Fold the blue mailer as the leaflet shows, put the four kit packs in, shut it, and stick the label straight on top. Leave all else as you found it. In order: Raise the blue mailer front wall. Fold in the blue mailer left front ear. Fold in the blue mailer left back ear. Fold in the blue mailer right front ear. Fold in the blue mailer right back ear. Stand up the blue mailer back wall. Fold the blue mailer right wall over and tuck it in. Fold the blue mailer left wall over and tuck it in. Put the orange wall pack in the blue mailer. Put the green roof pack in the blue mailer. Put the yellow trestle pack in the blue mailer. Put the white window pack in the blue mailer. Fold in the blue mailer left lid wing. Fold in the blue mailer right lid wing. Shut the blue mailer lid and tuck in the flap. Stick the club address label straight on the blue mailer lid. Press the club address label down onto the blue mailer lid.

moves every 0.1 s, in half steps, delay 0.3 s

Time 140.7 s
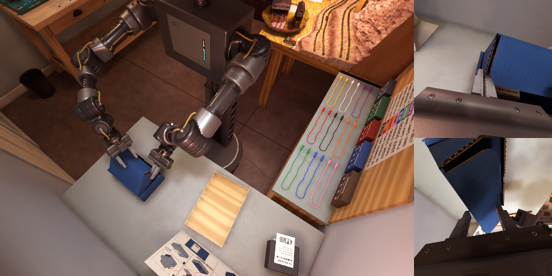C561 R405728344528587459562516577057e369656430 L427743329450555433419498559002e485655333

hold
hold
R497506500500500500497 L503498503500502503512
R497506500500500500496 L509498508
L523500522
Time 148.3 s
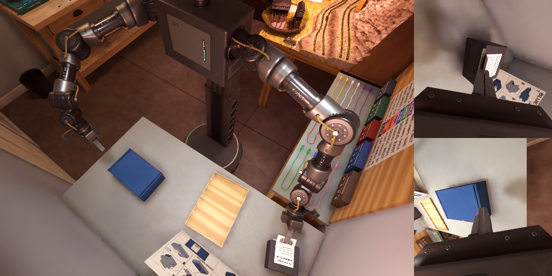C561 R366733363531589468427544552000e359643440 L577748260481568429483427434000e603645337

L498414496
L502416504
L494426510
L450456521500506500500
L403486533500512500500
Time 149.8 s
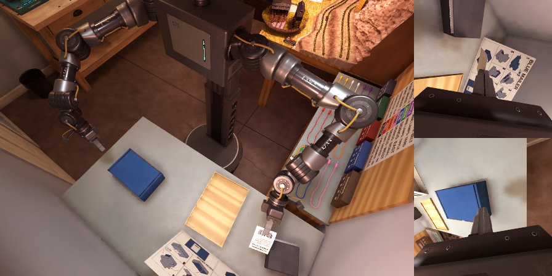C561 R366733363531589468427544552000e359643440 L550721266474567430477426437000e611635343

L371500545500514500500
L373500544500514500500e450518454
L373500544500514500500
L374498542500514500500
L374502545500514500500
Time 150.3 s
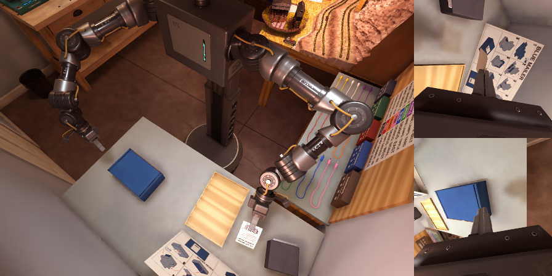C561 R366733363531590468427544552000e359643440 L534721271470567432473426439000e606638338

L373500544500514500500
L376500543500514500500e409520453
L374498545500514500500
L373498544500514500500
L377500545500512500500
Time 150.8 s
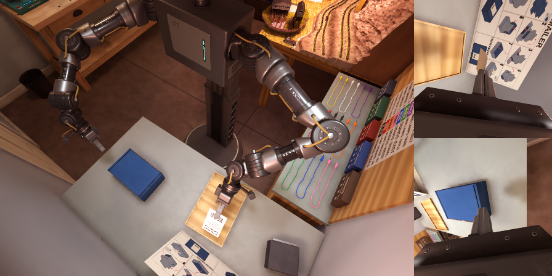C561 R366733363531590468427544552000e359643440 L501721282462567436465426443000e588644325

L385502554e386518470
L393502566e374518478
L398502573e369524487
L399506574e362528497
L398506573e357532509
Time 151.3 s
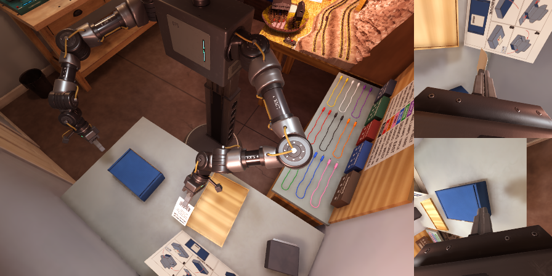C561 R366733362531590468427544552000e359643440 L470721294455567441460426447000e561649316

L399504571500500500500e359534523
L400504573e362536534
L400506573e365534547
L400506573e371532558
L400504573e380524563
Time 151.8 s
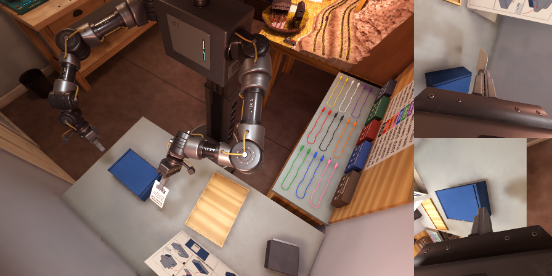C561 R366733363531589468427544552000e359642440 L443722313455567441460425447000e525656316

L398504573e387516567
L398504573500500500500e395508570
L400504573
L407504568
L441502544
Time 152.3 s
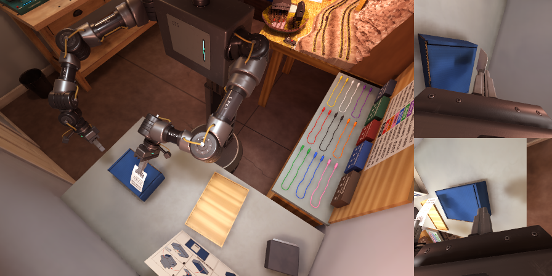C561 R366733363531589468427544552000e359642440 L417724331455567441460426447000e493663331

L478500516
hold
hold
hold
hold
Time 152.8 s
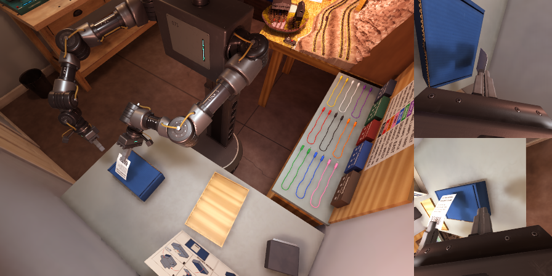C561 R365733363531589468427544552000e359642440 L398725345455567441459426447000e476664345

R523518480 L502528504
R546534455 L506554505
R562544440502498501500 L515560507
R555538442 L521546513
R536524465 L520538520
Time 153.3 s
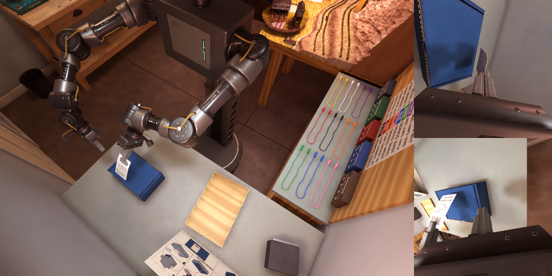C561 R367734362531589468427544552000e360643439 L398726345455567441460426447000e477664344

L516536524e501514508
L510534522
R502500501 L507534517
R523508486 L506534511
R547514470 L509532505
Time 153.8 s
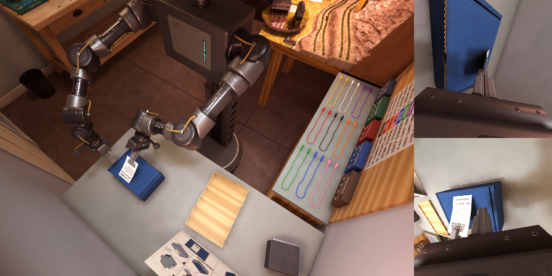C561 R378742350531590469426543552000e369650428 L403739348455567441460426446000e479670346

R558518463 L509526502
R560518464 L504518501
R558522466 L500508503
R556530466
R537534479
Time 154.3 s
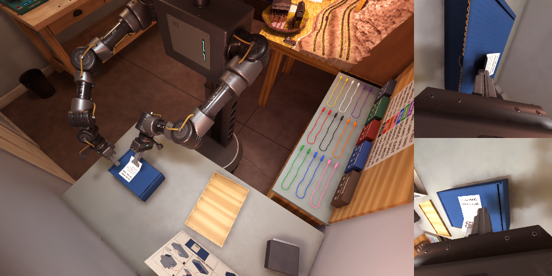C561 R385745346531590469426543552000e374652424 L404747351455567441460426447000e478672348

R516528490 L500500500500500500515
R500518500 L498494496
L495486496
L502490504
L511498518
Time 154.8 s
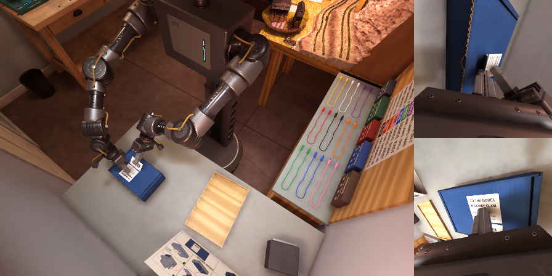C561 R396751340531590469426543552000e384658417 L404749351455567441460426447000e478673348

L525500532
L534496537
L544484532
L551472523501500498500
L544474507500500500500
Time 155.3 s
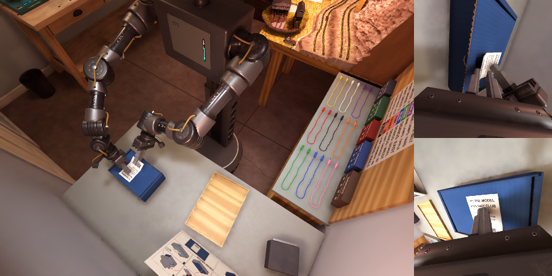C561 R396751340531590468426544552000e384658417 L407746354455567441460426447015e480675348

L522488495
hold
L497500497
hold
hold
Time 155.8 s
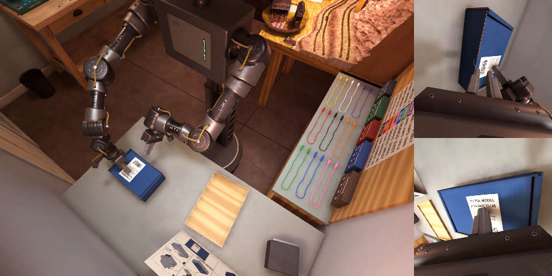C561 R396751340531590468426544552000e384658417 L417741359454567442459426447015e491691352

hold
hold
L497502497
hold
L498502496
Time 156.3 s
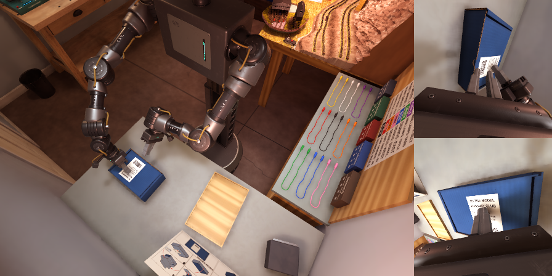C561 R396751340531590468426544552000e384658417 L417741359455567441459426447015e491691353

hold
L498502496
hold
R499508502 L505498494501500498511e517516502
R498496499 L530488478503500497500e563552507
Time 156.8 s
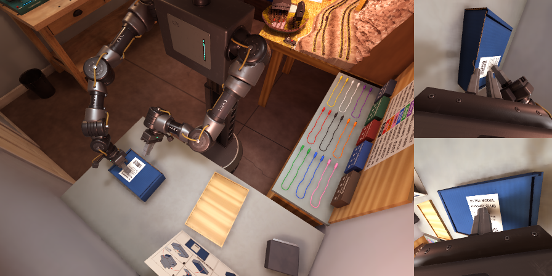C561 R396751340531590468426544552000e384658417 L417741359455567441460426447015e491691352

R492484493499500502500 L559478459505500497522e607578510
R483480477489500509500 L577470447505500497500e623578516
R478490468480500514500 L581466446505500497520e619566524
R484514478485500511500 L578466449504500495500e612556533
R490530494 L576466449503500497511e600552546
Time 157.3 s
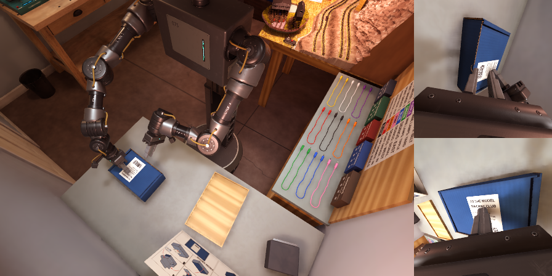C561 R395750339531590468426544552000e383657417 L422739355456569443458428445029e502700354

R497524500 L574466448503500497500e578554575
R499510502 L569470451504500498500e547550593
R505496507 L544484467503498497500e522530566
R513484519e465474520 Le507508519
R533472547
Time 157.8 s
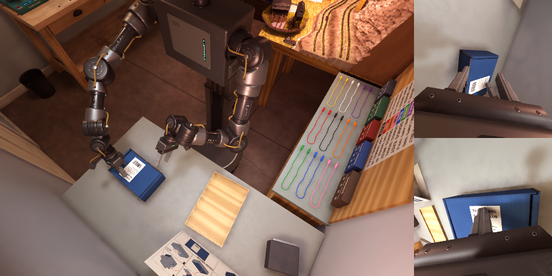C561 R392751335525588460423543547000e384659417 L442731342458573446455432442060e528716366

R549472569 L499496502
R552490571
R542514555
R525534529
R509538508
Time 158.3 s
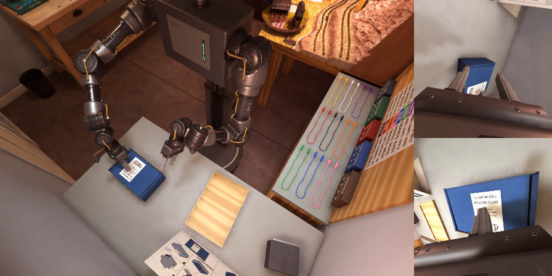C561 R398747343524588460423543548000e373654425 L448729337460575447455433441060e531720375

R500526500
R499506502
R495490503
R493476505
R493476502
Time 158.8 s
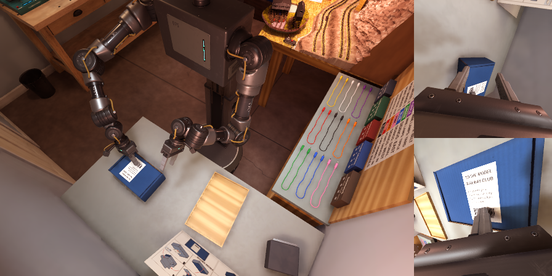C561 R404751350525588460423543548000e371657429 L448729338460574447455433441060e531720375

R499490502
hold
hold
hold
hold
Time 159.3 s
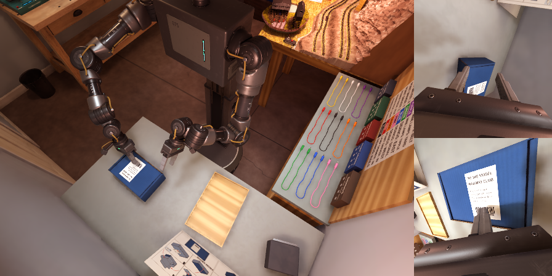C561 R403748351525588460423543548000e369655430 L448729338460575447455433441060e531720375

hold
L502498501
hold
hold
hold
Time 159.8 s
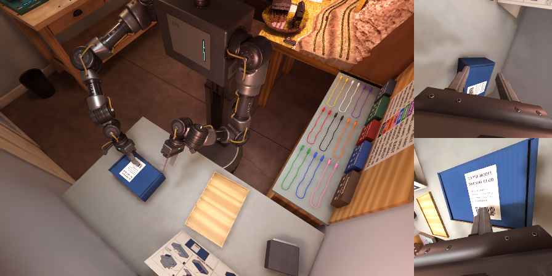C561 R403748351525588460423543548000e369655430 L448729338460575447455433441060e531720375

R472472521502496504520
R443444541503492508540
R422438554505492510500
R417452560506490508540e458442543
R411460561508490509540
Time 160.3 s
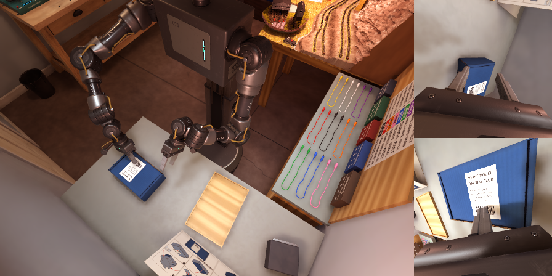C561 R401746352524589461422542547000e368653431 L448729338460575447455433441060e531720376

R412462556508490509540
R412462556508490509531
R417464553506490508500
R447478537503494505500
R480492514
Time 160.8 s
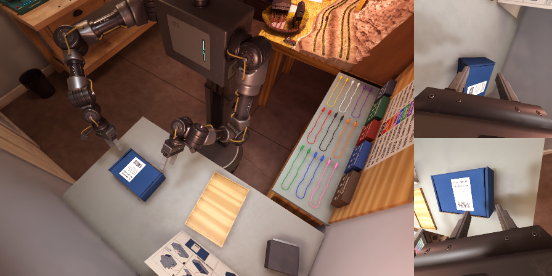C561 R380733367519593467416532543063e357639443 L448728338460575447455433441060e531720376

R499500502502500501500
hold
hold
hold
hold
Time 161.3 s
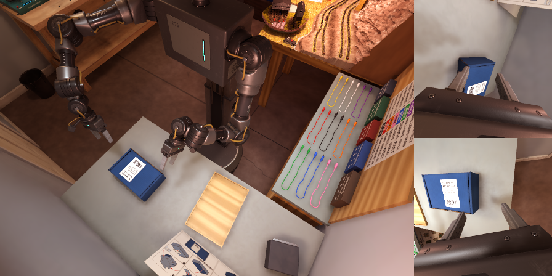C561 R368728374517594470413528540080e353633449 L448728338460574447455433441060e531720376

hold
hold
hold
hold
hold
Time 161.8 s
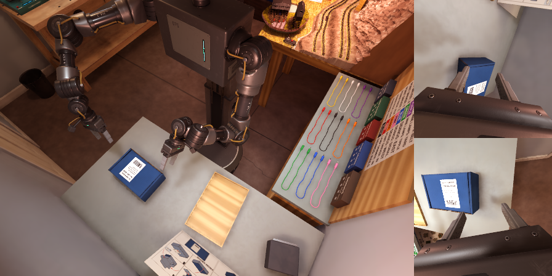C561 R368728374516594471413528540080e353633449 L448728338460574447455433441060e531720376

hold
hold
hold
hold
hold
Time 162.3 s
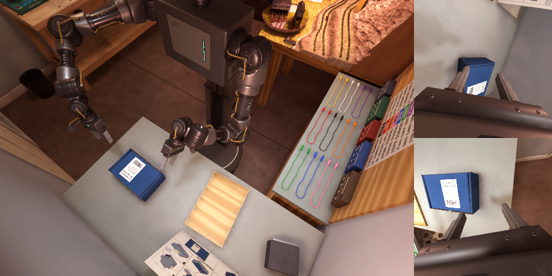C561 R368728374516594471413528540080e353633449 L448728338460574447455433441060e531720376

hold
hold
hold
hold
hold
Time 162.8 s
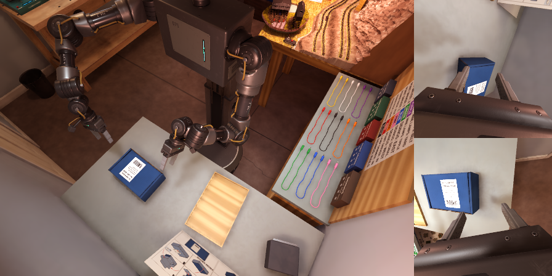C561 R368728374516594471413528540080e353633449 L448729338460574447455433441060e531720376

done
